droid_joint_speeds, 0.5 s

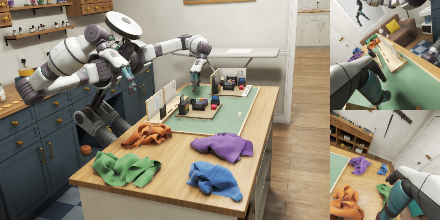R joints 132 99 -60 116 -97 92 -145, 523 -605 300, 1 1 -100, 93 -36 1, 119, tips 21 -14 152, 30 130 154, 6 130 155. L joints 136 70 -95 126 118 -60 -40, 558 183 89, 2 -2 -100, -1 100 -2, 16, tips 21 -32 153, 23 -84 155, 8 -54 92. Torso joints 278. Base. Camera 1311 -1730 670, -44 83 -34, 90 44 -7

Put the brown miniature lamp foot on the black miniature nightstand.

[-0.01, 0.01, -0.01, 0.00, 0.00, -0.01, 0.00, 0.00, 0.000, 0.000, 0.000, 0.000, 0.000, 0.000, 0.000, 0.000, 0.000, -0.13, 0.11, 0.07, -0.11, 0.29, -0.51, -0.90, 0.87, 0.000, 0.000, 0.000, 0.000, 0.000, 0.000, 0.000, 0.000, 0.000, 0.004, 0.000, 0.000, 0.000]
